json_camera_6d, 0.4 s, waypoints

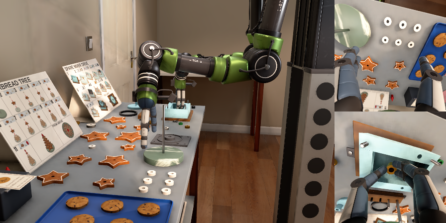R 59 -30 1725, -4 98 19, 19 20 -96, 12, tips 0 -15 145, 12 13 146, -12 16 146. L -59 70 1000, -1 97 25, -7 25 -97, 126, tips 0 75 145, 12 -74 147, -12 -74 147. Base. Camera 1302, 1 -97 -25
{"right": {"position": [0.059, -0.030, 1.725], "rotation": [0.981, 0.006, 0.193, 0.188, 0.197, -0.962], "gripper": 0.012, "thumb": [0.000, -0.015, 0.145], "index": [0.012, 0.013, 0.146], "middle": [-0.012, 0.016, 0.146]}, "left": {"position": [-0.059, 0.070, 1.000], "rotation": [0.997, 0.024, -0.070, -0.074, 0.247, -0.966], "gripper": 0.126, "thumb": [0.000, 0.075, 0.145], "index": [0.012, -0.074, 0.147], "middle": [-0.012, -0.074, 0.147]}, "base": [0.000, 0.000, 0.000]}

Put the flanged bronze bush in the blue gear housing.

{"right": {"position": [0.059, -0.028, 1.725], "rotation": [0.981, 0.006, 0.194, 0.189, 0.199, -0.962], "gripper": 0.000, "thumb": [0.000, 0.003, 0.137], "index": [0.012, 0.001, 0.141], "middle": [-0.012, -0.003, 0.138]}, "left": {"position": [-0.059, 0.070, 1.000], "rotation": [0.997, 0.023, -0.070, -0.074, 0.247, -0.966], "gripper": 0.126, "thumb": [0.000, 0.075, 0.145], "index": [0.012, -0.074, 0.147], "middle": [-0.012, -0.074, 0.147]}, "base": [0.000, 0.000, 0.000]}
